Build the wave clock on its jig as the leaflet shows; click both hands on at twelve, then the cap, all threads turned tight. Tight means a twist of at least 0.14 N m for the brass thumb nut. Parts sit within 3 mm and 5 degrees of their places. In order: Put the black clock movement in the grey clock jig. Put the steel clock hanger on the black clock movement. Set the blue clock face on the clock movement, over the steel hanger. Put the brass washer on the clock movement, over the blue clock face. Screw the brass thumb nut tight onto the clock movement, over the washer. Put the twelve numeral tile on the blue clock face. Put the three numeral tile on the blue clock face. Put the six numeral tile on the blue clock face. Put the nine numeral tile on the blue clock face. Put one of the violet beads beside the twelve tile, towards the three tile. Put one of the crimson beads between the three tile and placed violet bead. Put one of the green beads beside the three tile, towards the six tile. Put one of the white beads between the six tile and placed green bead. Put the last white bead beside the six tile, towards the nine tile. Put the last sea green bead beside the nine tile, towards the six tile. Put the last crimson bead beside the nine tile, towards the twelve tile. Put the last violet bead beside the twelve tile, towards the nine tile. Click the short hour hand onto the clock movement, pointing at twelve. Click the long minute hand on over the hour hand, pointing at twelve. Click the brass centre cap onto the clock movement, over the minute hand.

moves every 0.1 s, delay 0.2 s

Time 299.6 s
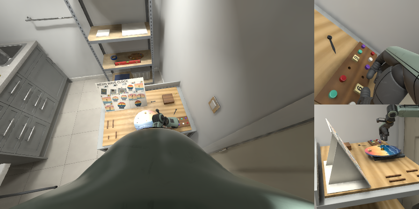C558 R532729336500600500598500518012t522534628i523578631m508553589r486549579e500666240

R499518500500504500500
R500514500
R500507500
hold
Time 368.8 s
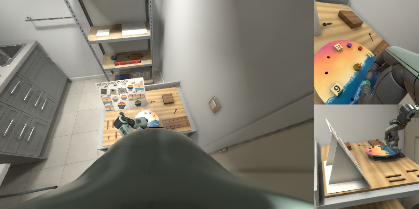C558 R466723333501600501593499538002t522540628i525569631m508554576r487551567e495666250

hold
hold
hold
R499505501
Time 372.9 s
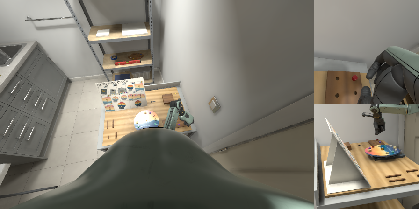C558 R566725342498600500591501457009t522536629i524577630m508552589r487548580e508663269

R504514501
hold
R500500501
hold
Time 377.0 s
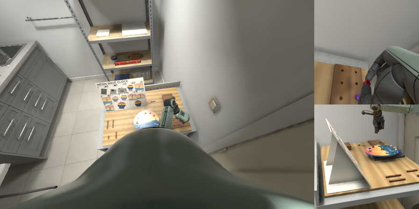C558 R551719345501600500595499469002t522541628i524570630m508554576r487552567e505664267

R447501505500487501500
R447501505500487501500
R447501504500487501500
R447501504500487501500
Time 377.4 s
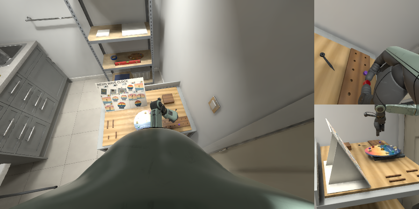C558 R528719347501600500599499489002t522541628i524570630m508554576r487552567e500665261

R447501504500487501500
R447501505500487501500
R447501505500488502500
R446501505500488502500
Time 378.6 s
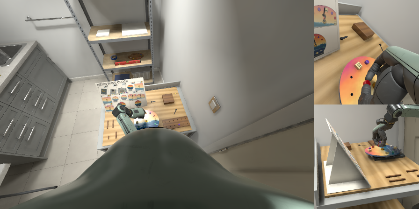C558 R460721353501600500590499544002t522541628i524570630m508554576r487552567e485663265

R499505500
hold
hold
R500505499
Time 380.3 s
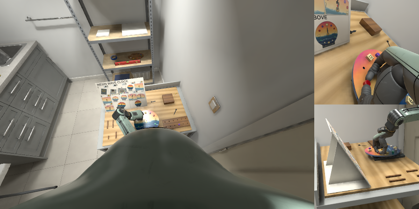C558 R457731353500600500589500545004t522540628i524571630m508554576r487552567e483662266

R500499500t500497500i499503500
R500491500t500496500i499504500
R503484500500499500500m500500501r500499501
R514485498500494500500t501500500m500499506r500498506
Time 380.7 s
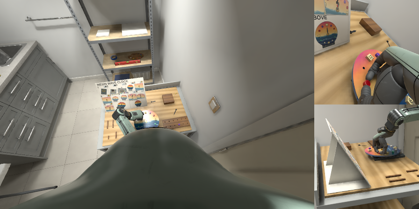C558 R457730353500600500589500545007t522537628i524573630m508554576r487552567e483662266

R528491496500490500500t500501500i500501500m500500507r500496508
R540496495500486500500m500500507r500497508
R546499494500483500500m500500507r500499506
R548500494500482500500m500499506r500500505
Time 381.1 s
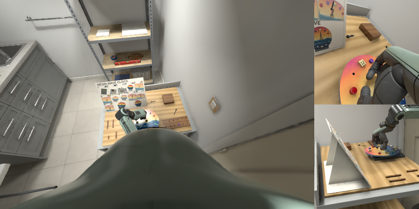C558 R466724352500600500583500555009t522536628i524576630m508554582r487549573e489664261

R549500494501482500500m500499505
R547500494501483499500m500500502
R546501494501484499500m500500501
R542500495501485500500t500500501
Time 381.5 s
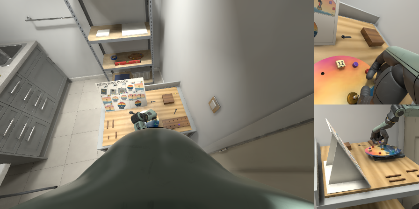C558 R487724349499600499565501576009t522536628i524576631m508553589r487548579e500666244

R539500495501485500500
R538500496501486499500
R536501496501487499500
R535500496500487499500
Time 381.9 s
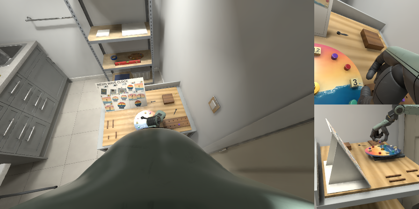C558 R506724347499600500545501589009t522536629i524576631m508553589r487548579e501666233

R535500495500487499500
R535500496500488499500
R535501496500488499500
R536501496500487499500
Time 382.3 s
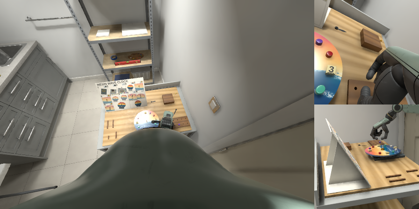C558 R522724345499600500526500596009t522536629i524576631m508553589r487548579e497666231

R538500495500486499500
R539500495500485499500
R541502495499485500500
R539506496499486500500
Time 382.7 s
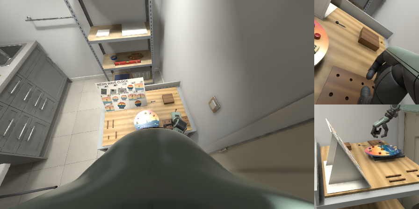C558 R538724343500600501506499600009t522536629i524576631m508553589r487548579e496666237

R526515497500490499500
R512520498500495499500
R503513499
R500504500
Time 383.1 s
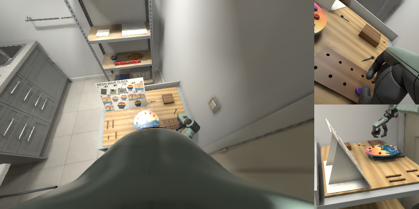C558 R552729341499600501488499599009t522536629i524576631m508553589r487548579e503666247

hold
hold
R500509500
R500518499
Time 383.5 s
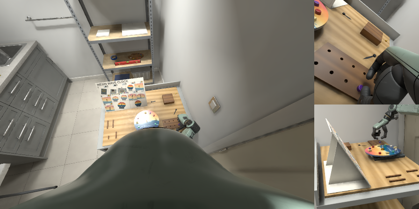C558 R553731341500600500487499599009t522536629i524576631m508553589r487548579e504666248

R500518499
R500512499
R500506500
hold
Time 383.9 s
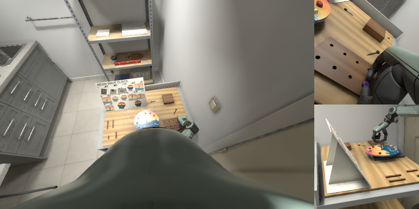C558 R553738341500600500487500599009t522536629i524576631m508553589r487548579e504666248

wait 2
Ri500499500
Rt500504500i500496500
Ri500495500
Rt500504500i501495500
Ri501495500
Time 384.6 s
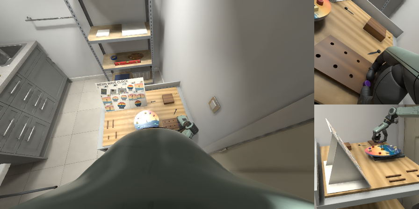C558 R552739341500600500487500599008t522537629i524576630m508553589r487548579e504666248

Rt500498499i500499499
Rt500502498i500497498m500500498r500500498
Rt501506496i501494496m500499496r500500496
Rt501508496
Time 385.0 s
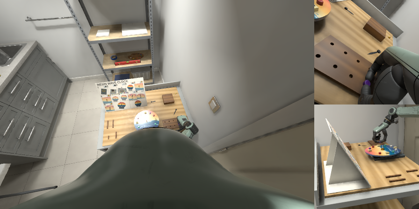C558 R552739341500600500487500599003t522539629i524571631m508553589r487548579e504666248

Rt501508497i501492497m500500496r500500496
Rm500500496r500500497
Rm500500496r500500497
Rt501508497m500500496r500501497
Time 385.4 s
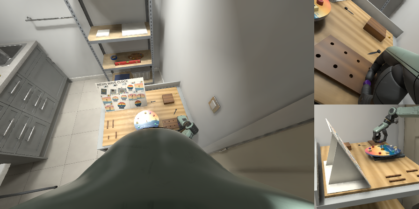C558 R552739341500600500487500599001t522540627i524570630m508552585r487548575e504666248

Rm500500496r500501497
R500497500
R500493500m500500497r500501497
R500490500
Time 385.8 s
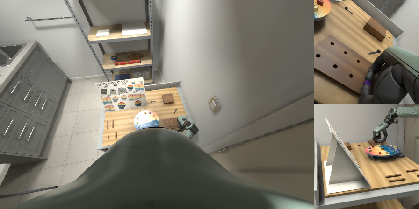C558 R552739341500600500487500599001t522540628i524569630m508552580r487549571e504666248

R499487500m500501498
R500479500r500502499
R499469500
R488467503
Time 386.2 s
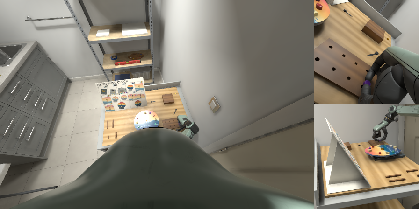C558 R552734341500600501487499599001t522540628i524569630m508553577r487550569e504666248

R474471507
R461482510
R453494511
R450499512
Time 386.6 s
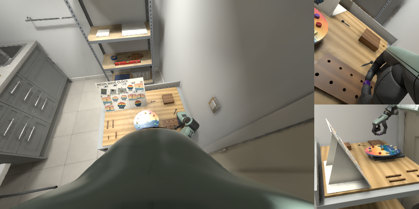C558 R547721342500600500488500599002t522540628i524569630m508553576r487552568e501666246

R450500513
R450500513
R450501512
R450500512
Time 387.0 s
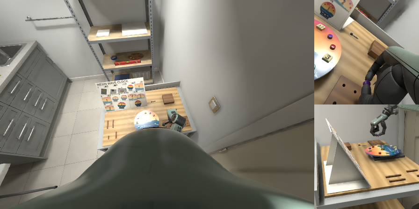C558 R525719348501600500488500599002t522540628i524569630m508553576r487552568e499666240

R450500513
R449500513
R450500513
R450500513
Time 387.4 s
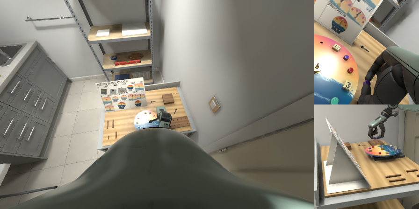C558 R503719353501600500488500599002t522540628i524569630m508553576r487552568e499666239

R450500512
R450501513
R452503512
R465510509
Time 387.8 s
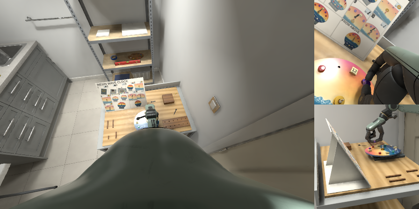C558 R480719359501600500488500599002t522540628i524569630m508553576r487552568e500666244

R481519505
R493516502
hold
R500500500
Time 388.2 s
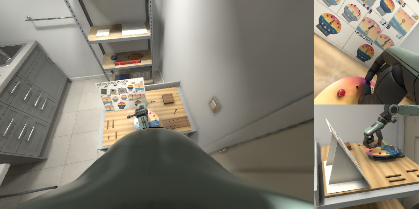C558 R465724363501600500488500599002t522540628i524569630m508553576r487552568e498666251

hold
hold
R500504499
R500508498
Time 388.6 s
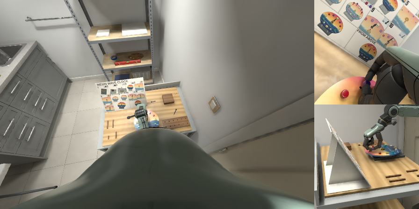C558 R464726363500600500487500599002t522540628i524569630m508553576r487552568e498666251

R500509498
R500507499
R500505500
hold
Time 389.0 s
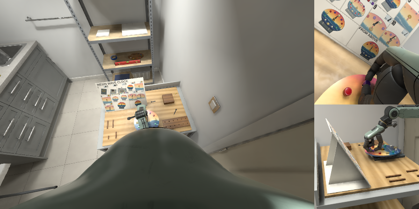C558 R464729362500600500487500599002t522540628i524569630m508553576r487552568e498666251

hold
hold
R500501500t501505499i501495498
R500503500t500501500i500499500
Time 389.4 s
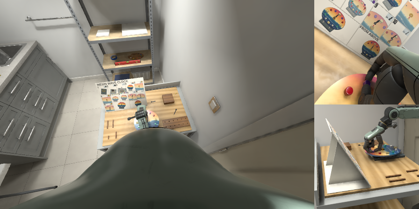C558 R464730363500600500487500599002t522540628i524569630m508553576r487552568e498666251

Rt500499500i500501500
hold
Rt500499499i500501499
R500499500t500499500i500501500
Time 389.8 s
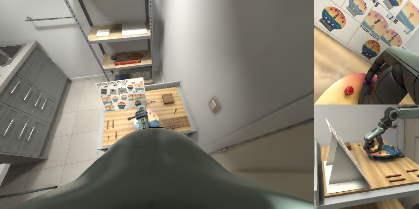C558 R464730363500600500487500599004t522539629i524571631m508553576r487552568e498666251

R500491500t500496500i499504499
R501483502500501500500t500496500i499504500
R507485512500505500500t500498500i499504500m500499503r500499502
R513491524500511500500t500501500m500499507r500498506
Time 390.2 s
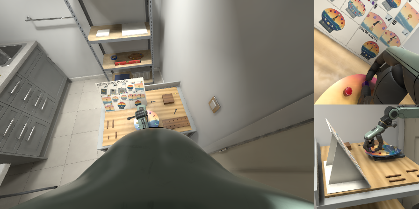C558 R464728363500600500488500599007t522537628i524573630m508553576r487552568e498666251

R518496534500515500500i500501500m500498509r500499506
R521499540500517500500m500500507r500499507
R522500542500518500500m500501506r500499506
R522500541500519500500r500498505
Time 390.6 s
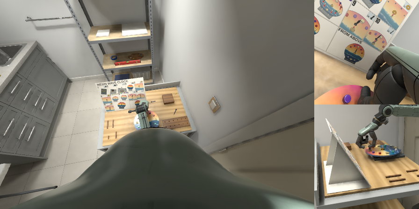C558 R470724374500600500506500600008t522536628i524576630m508551584r487550573e496665259

R522499540500519499500m499500503
R522500540500518499500
R520505538501517499500
R518510534501515499500
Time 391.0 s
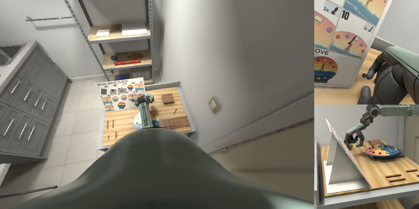C558 R480724393499600499534501594008t522537628i524576630m508552589r487548579e493661277

R511518522500510500500
R505524510501504500500
R501518502501501499500
R500507499
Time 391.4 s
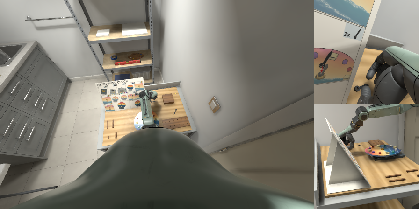C558 R487730405499600499551501586008t522537628i524576630m507552589r487548579e491653293

hold
hold
R500508500
R500517500
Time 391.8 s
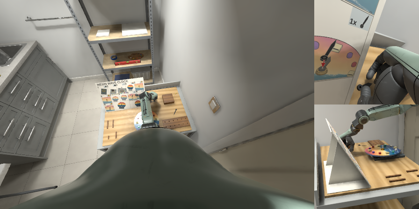C558 R487734405500600500551500586008t522537628i524576630m507552589r487548579e490651296

R500517500
R499512500
hold
R500501500
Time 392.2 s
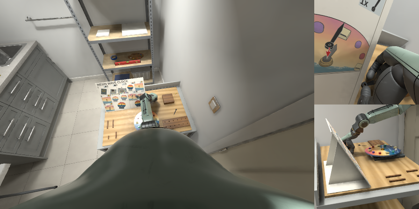C558 R487740405500600500551500586008t522537628i524576630m507552589r487548579e490650298

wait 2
Rt500501500i500499500
Rt500504500i500495500
hold
Ri500495500
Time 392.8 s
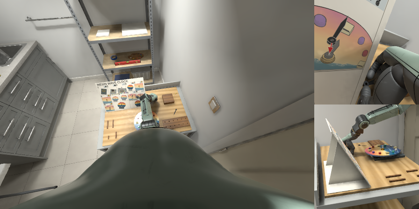C558 R487741405500600500551500586008t522537628i524576630m507552589r487548579e490649299

Ri500495500
Rt500501500i500495500
Rt500502500i501495500
Rt500499500i500499499
